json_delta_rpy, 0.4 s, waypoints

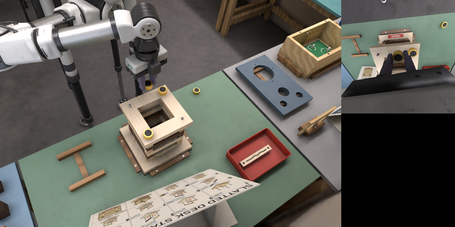R 529 1 247, 0 0 -100, -13 99 0, 29. Base. Camera 980 -242 841, -45 34 -83, 53 84 6

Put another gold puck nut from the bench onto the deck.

{"arm": {"position": {"x": 14.6, "y": -70.7, "z": -16.0}, "rotation": {"roll": -0.3, "pitch": -0.3, "yaw": 19.5}, "grip": 0.00}, "base": {"forward": -0.5, "left": 0.4, "turn_left": 0.0}}
